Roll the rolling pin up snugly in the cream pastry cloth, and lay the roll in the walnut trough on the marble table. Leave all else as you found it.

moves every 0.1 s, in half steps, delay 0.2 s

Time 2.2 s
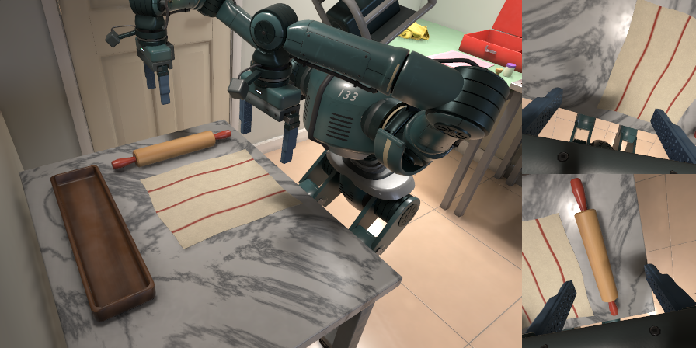C537 R440606467500600499445500584081e464563538 L506599403500600500433500575110e573555372

R511522494 L531526493500462500460e535498494
R511522497 L532524494500462500460
R510522495500498500500 L532524494500462500460
R510522495 L531526496500462500460
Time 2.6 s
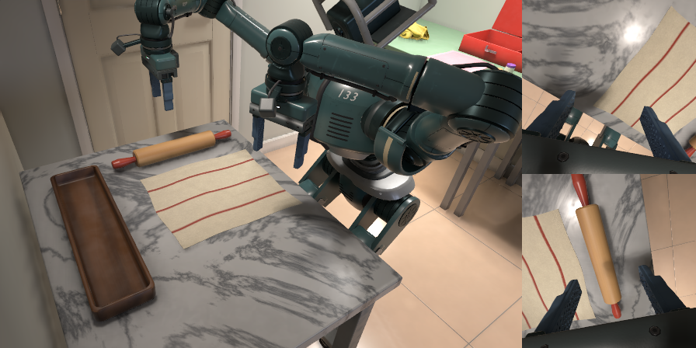C537 R443611466500600500445500584072e464564538 L513604401500600500415500552077e579555370

R510522495 L532526494500462500500
R510522495 L531526493500462500500
R510522495 L531526493500462500500e531504496
R510522495 L531526496500462500500e532502497
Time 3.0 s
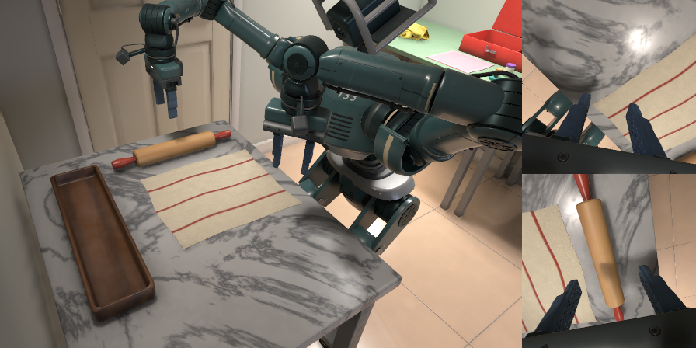C537 R445616465500600500445500583072e463566538 L519610400500600500404500527041e586557368

R508522497 L531524496500462500500e531506496
R508524497 L532524494500462500500e528514490
R508524497 L532526494500462500500e525528482
R507522495 L531526493500462500500
